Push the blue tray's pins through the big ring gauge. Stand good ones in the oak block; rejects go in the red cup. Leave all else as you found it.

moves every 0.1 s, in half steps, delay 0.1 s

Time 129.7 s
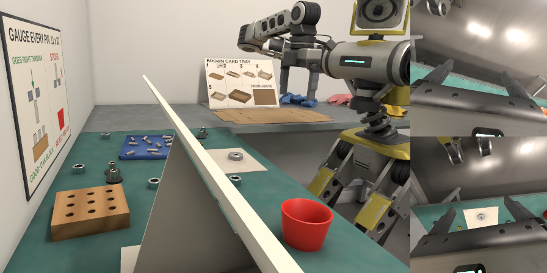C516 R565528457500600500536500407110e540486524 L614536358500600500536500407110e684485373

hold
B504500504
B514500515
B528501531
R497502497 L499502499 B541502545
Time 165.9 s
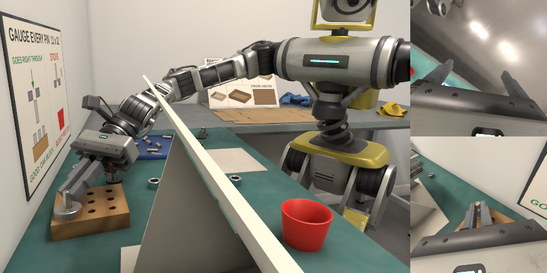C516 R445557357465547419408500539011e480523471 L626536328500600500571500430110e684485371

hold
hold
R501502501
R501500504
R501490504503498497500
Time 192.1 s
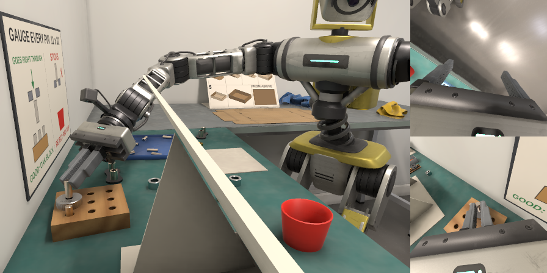C516 R442556365466550420408500539011e476512477 L626536328500600500571500430110e684485371

R500510500
R501510501
R501514501
R501518501
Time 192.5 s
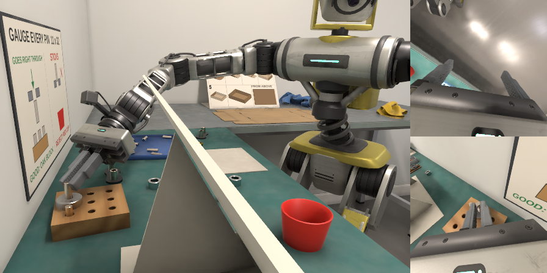C516 R441556365466549420408500539011e476513477 L626536329500600500571500430110e684485371

R501522501
R499502499500500500500
hold
hold
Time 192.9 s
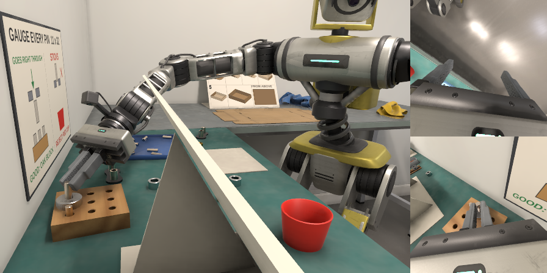C516 R441556365466548419408500539011e476514477 L626536328500600500571500430110e684485371

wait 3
R500502500
R501502501
R501500501
R501490501503500497500
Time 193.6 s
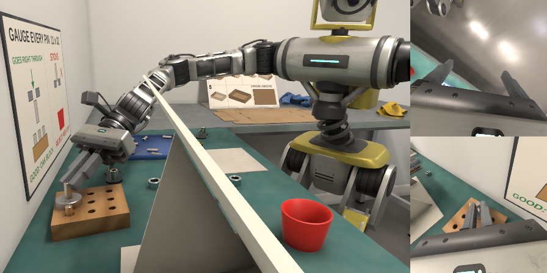C516 R441556365466548420408500539011e476514477 L626536328500600500571500430110e684485371

R503478503506498497500
R511454501509496498500
R530444503512496495500
R568456506517500492500e497454506
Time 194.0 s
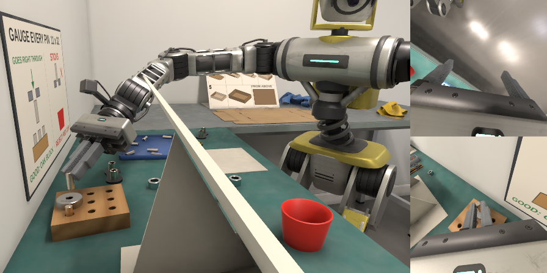C516 R445548365469554422407500537011e475506478 L626536328500600500571500430110e684485371

R601478511520504493500e499466499
R620488510517506492500e502474490
R623492511517504492500
R624492509519502491500
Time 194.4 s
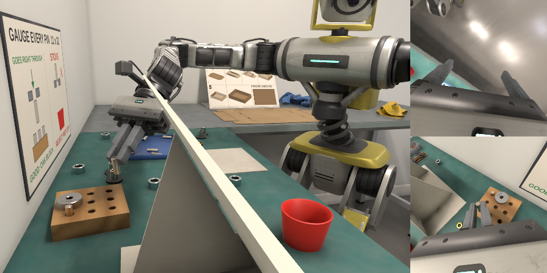C516 R468545368470566431408500540011e476500477 L626536328500600500571500430110e684485370

R624492504519502491500
R623494497517500492500
R625496490517496492500e523478439
R623496481515490492500e532478428
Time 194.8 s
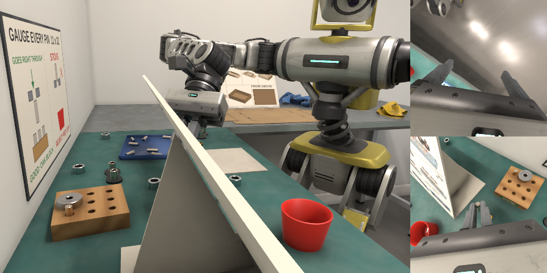C516 R491544368473575440408500540011e478497469 L626536328500600500571500430110e684485370

R620498472513486494500e538484426
R618500464512484495500e545492422
R615500458513482496500e552496421
R614502456513478496500e559498422
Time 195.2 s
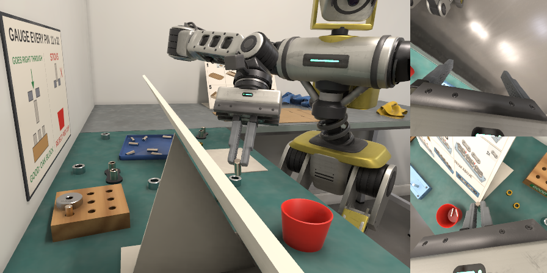C516 R520543360483583446404500529011e489494449 L626536328500600500571500430110e684485370

R610504455510478496500e560498432
R591514461507482496500
R568524471506488497500
R536530486
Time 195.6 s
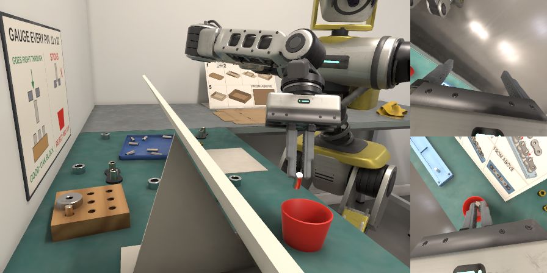C516 R540546352492587451401500516011e501495437 L626536328500600500571500430110e684485370

R513526496500498500500
R503516500
R500506500
hold
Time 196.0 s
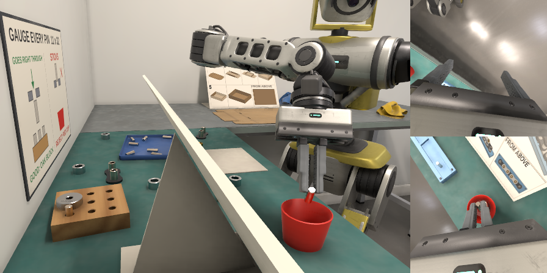C516 R542550352493587451401500515011e502497436 L626536328500600500571500430110e684485370

hold
R497512500
R497526500
R499544499
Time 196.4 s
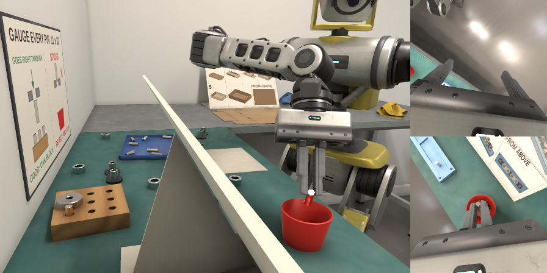C516 R542552352493587451401500515011e502497436 L626536328500600500571500430110e684485370

R500552500
R501546501
R499534501
R500518500
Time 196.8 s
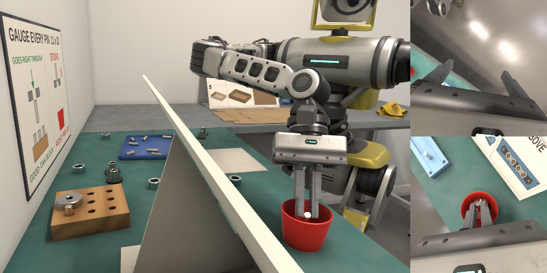C516 R541562352493587451401500515011e502503435 L626536328500600500571500430110e684485370

hold
hold
hold
R500500500500498500515
R500500500500498500508
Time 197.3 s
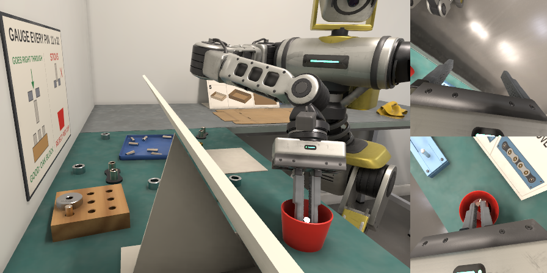C516 R542563352493587451401500515011e502504435 L626536328500600500571500430110e684485370

hold
hold
hold
hold
R499494499503500500500
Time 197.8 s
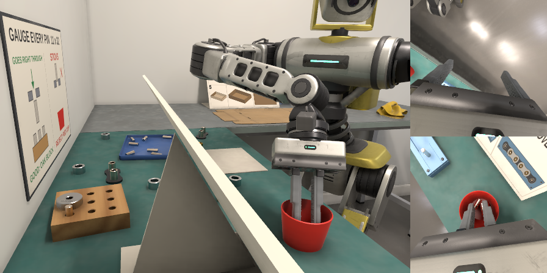C516 R542563352493587451401500514019e502504435 L626536328500600500571500430110e684485370

R500482500506500500500
R496460504510500499500
R491438514519500497500
R474438537523500496500
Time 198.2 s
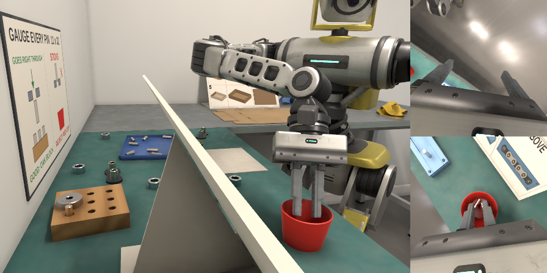C516 R541559352493589454401500514019e502501435 L626536328500600500571500430110e684485370

R452458573524500497500
R434480600521500497500
R428490608519498497500
R426496609519498497500
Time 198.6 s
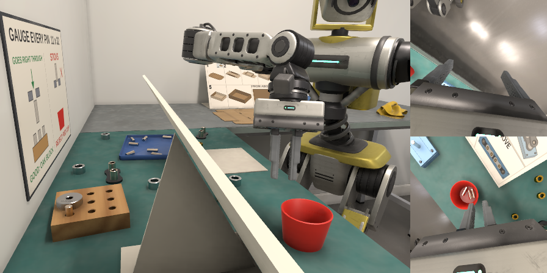C516 R530549369496596471401500514019e490495447 L626536328500600500571500430110e684485370

R426496607520500498500
R426496607520500498500
R426498609520500498500e458488591
R426500609521500497500
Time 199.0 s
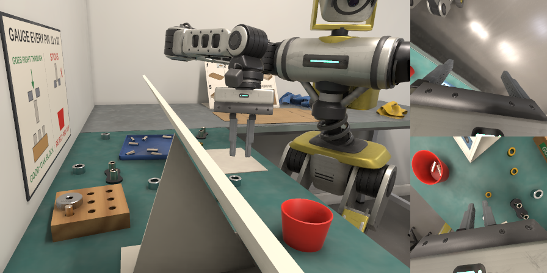C516 R514548392498599484401500514019e479493466 L626536328500600500571500430110e684485371

R426500609521500497500
R426500607521498497500
R425502608523498498500
R426504609523500498500
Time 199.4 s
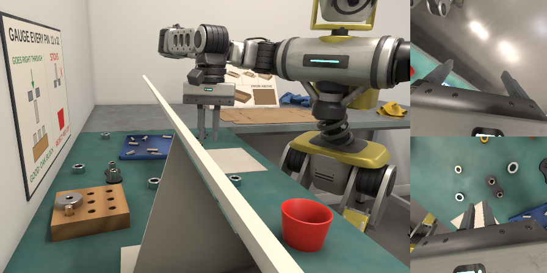C516 R499547415500600498401500513019e474494486 L626536328500600500571500430110e684485371

R426506609523500498500
R426506607524500497500
R426508607524498497500
R425510608526498498500e508502563
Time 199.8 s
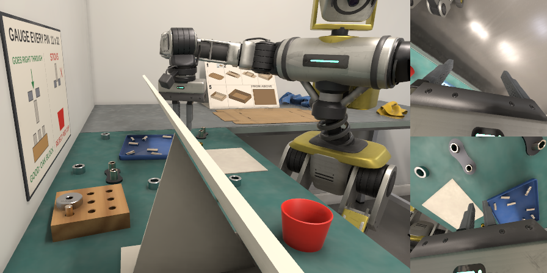C516 R485548435502599513401500513019e474495499 L626536328500600500571500430110e684485371

R425510608526500498500
R426510607526500498500
R426512607526500498500
R426512607526500498500
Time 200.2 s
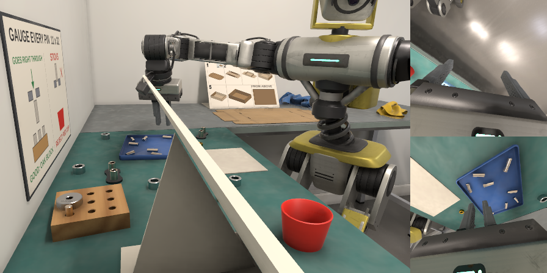C516 R469550458504595530401500512019e476496513 L626536328500600500571500430110e684484371

R426512607526498498500
R436524593523498498500
R453546567516500499500
R473554538510500499500
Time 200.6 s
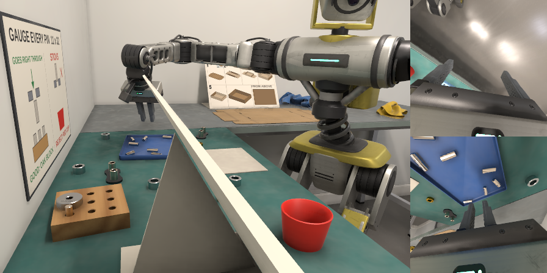C516 R453554481506588547401500511019e479499521 L626536328500600500571500430110e684484371

R488544516
R497528503
hold
hold
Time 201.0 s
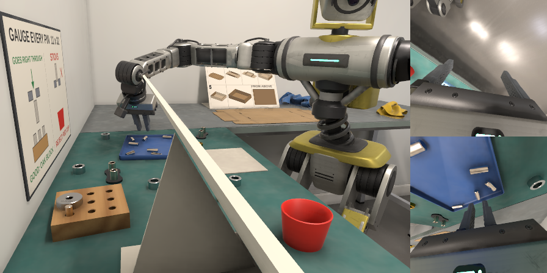C516 R451562485506586550401501511019e479501521 L626536328500600500571500430110e684484371

hold
R499508499
R499516496
R499526496
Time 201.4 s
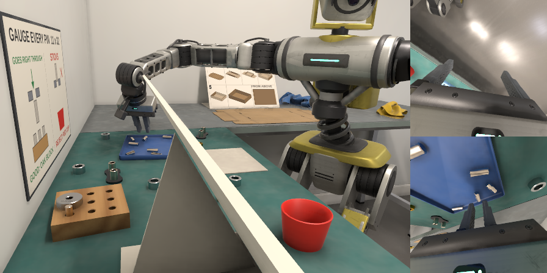C516 R450564484506587550401500511019e478502520 L626536328500600500571500430110e684484371

R499532496e495502491
R499528499500502500500e496500493
R499518499
R500510500
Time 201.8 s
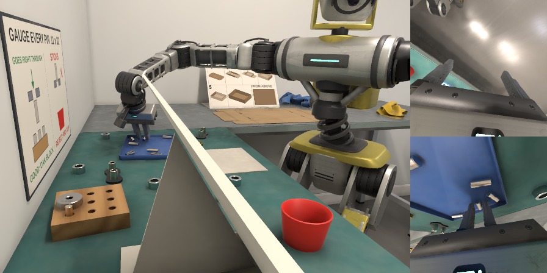C516 R450570484506586550401500512019e478502518 L626536328500600500571500430110e684485371

hold
hold
R501500501499500501482
hold
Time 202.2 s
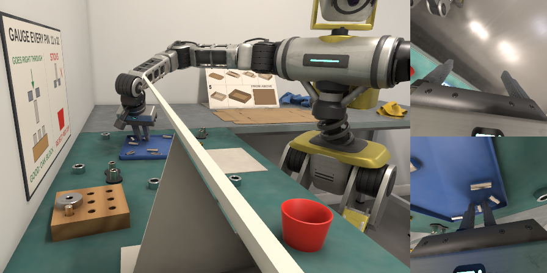C516 R450570484506587549401500512019e478502518 L626536328500600500571500430110e684485371

hold
hold
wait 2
R500488500499500501500
R499472499494500500500
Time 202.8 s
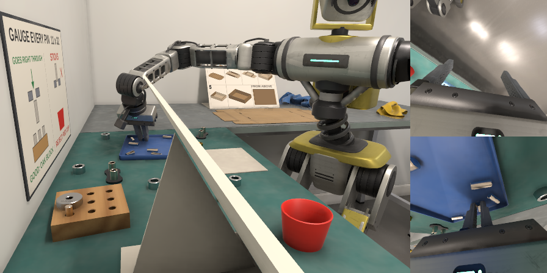C516 R450570484506587549401500512010e478502519 L626536328500600500571500430110e684485371

R500446497487502501500
R499424490479504503500
R496410463470506506500
R494412433462508505500
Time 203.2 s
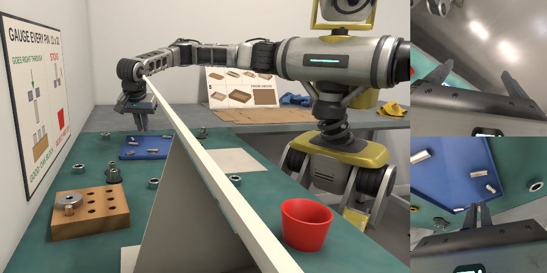C516 R450557482505592538401499514010e481499525 L626536328500600500571500430110e684485371

R491438403462506505500
R489468383463506507500
R490486375464506508500e481486449
R490490375464506508500
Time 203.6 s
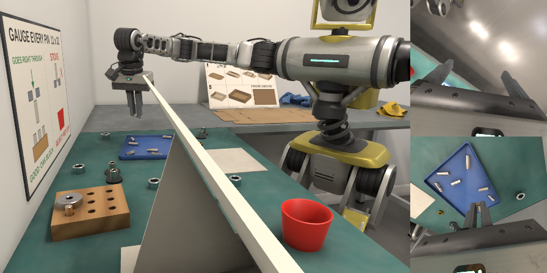C516 R448546460502599511402500519010e478496518 L626536328500600500571500430110e684485371

R490490375464506508500
R490492375461508508500
R491494376460508509500
R491494376460508512500
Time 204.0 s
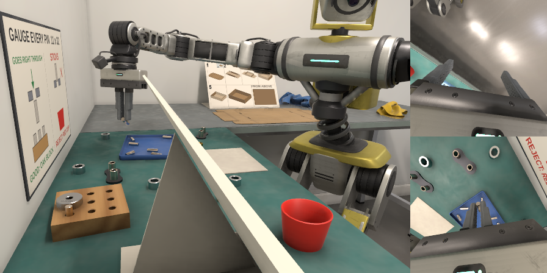C516 R446543433496599484403500524010e475496508 L626536328500600500571500430110e684485371

R491496376460506512500
R489498378458506513500
R489500378457508515500e496514463
R491502379454508515500e496514460
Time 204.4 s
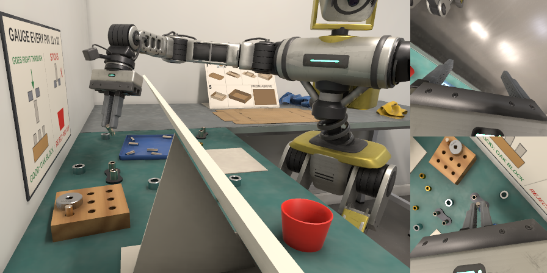C516 R444542410488591459404500528010e474498501 L626536328500600500571500430110e684485371

R491504379454508515500
R491504379455510516500
R491506379455510519500
R492512386457508518500
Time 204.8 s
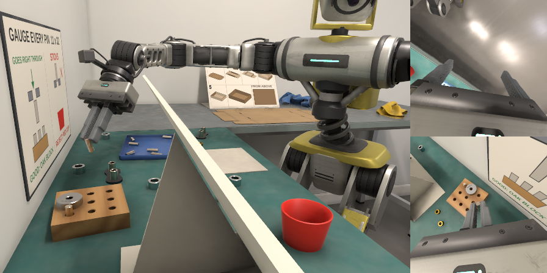C516 R443543384476571434406500535010e474502490 L626536328500600500571500430110e684485371

R496536415467504514500
R498558448480502510500
R500558479491502505500
R500542494
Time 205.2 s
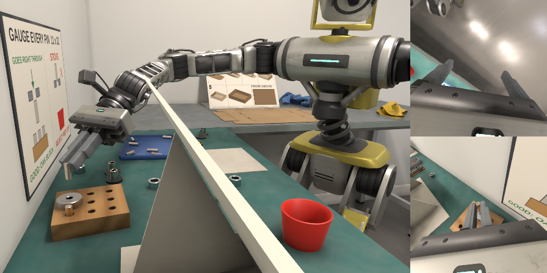C516 R442549365467551421408500538010e476512479 L626536328500600500571500430110e684485371

R500520500
hold
hold
hold
hold
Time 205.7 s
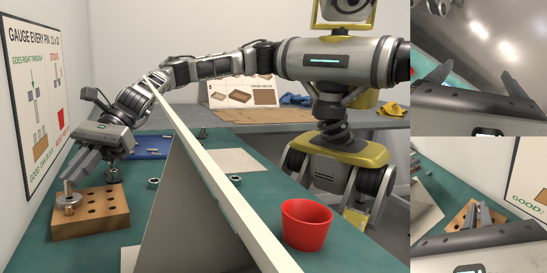C516 R442555365466550420408500539010e476515478 L626536328500600500571500430110e684485371

hold
R501502501
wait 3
R499500501
R497502500
R497504500
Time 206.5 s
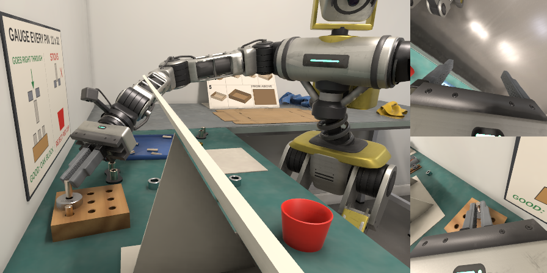C516 R442555365466550420408500539010e476515478 L626536328500600500571500430110e684485371

R500508500
R501508501
R500508500
R500510500
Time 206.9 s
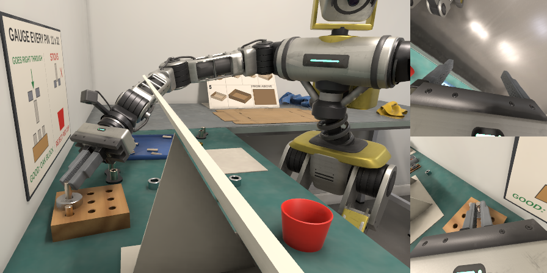C516 R442556365466550420408500539010e477516478 L626536328500600500571500430110e684485371

R500510500
R500508500
R500508500
R500508500
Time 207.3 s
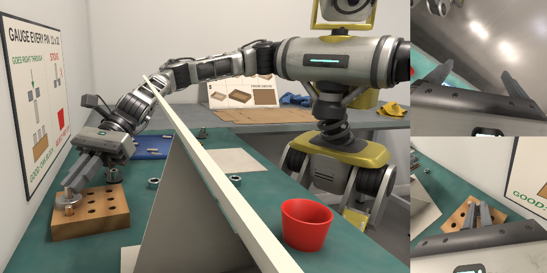C516 R441558365466550420408499539010e477517478 L626536328500600500571500430110e684485371

hold
hold
hold
hold
R503500500500500500540
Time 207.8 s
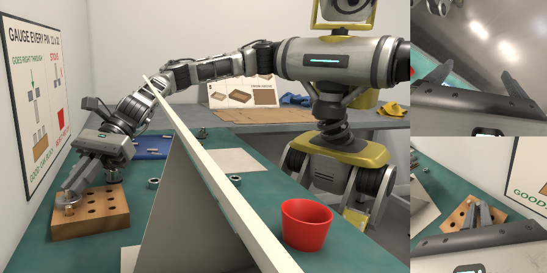C516 R441559365466550420408500539010e477518478 L626536328500600500571500430110e684485371

R503500500499500501540
R500500500500500500528
hold
hold
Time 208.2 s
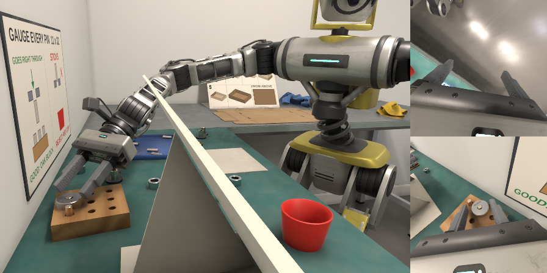C516 R442559365466550420408500539052e477518478 L626536328500600500571500430110e684485371

R500504500506500497500
R499508499513500494500e500474482
R497512497523500490500e502464466
R499516496529500487500e507468454
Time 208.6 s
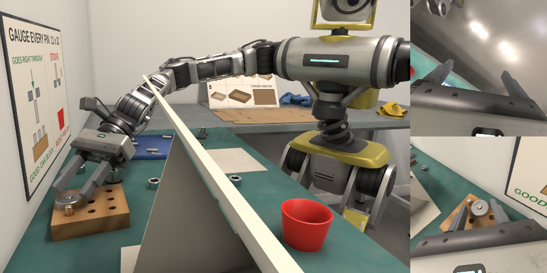C516 R441561365468556424408500539052e477513474 L626536328500600500571500430110e684485371

R500514497527500489500
R501510499520500493500
hold
hold
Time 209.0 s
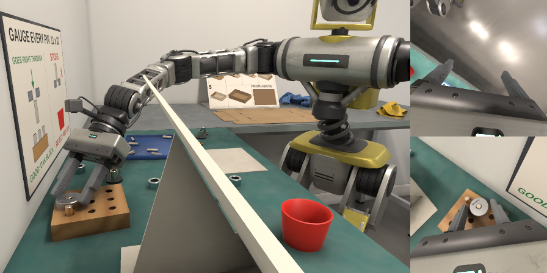C516 R441563364472570434408500539052e479511468 L626536328500600500571500430110e684485371

hold
R499500501500500500460
R500500500500500500460
R500500500500500500460
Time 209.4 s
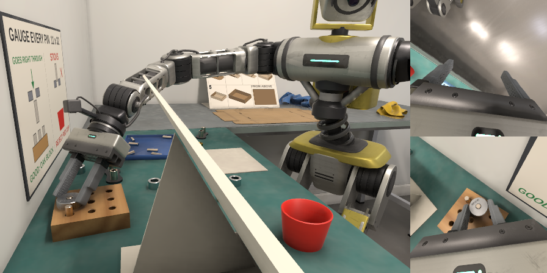C516 R441563364472571435408499539041e479511467 L626536328500600500571500430110e684485371

hold
hold
R500500500
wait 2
R500486500
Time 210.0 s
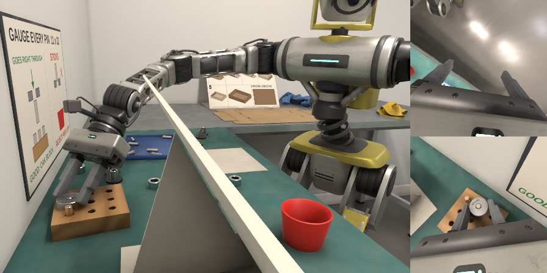C516 R441563364472570435408499539042e479511467 L626536328500600500571500430110e684485371

R500472500
R500464500
R501466499
R503472497
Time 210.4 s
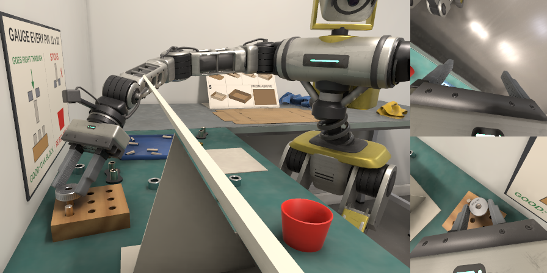C516 R441558364472571435408499539042e478509468 L626536328500600500571500430110e684485371

R510480496
R525490491
R538498485
R543508482
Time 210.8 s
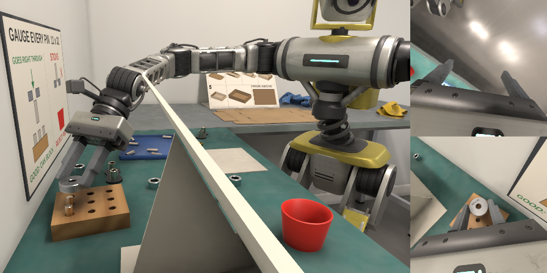C516 R445554363472570435408499539042e478506468 L626536328500600500571500430110e684485371

R541514482
R529522487
R514528495
R504528499499500499500
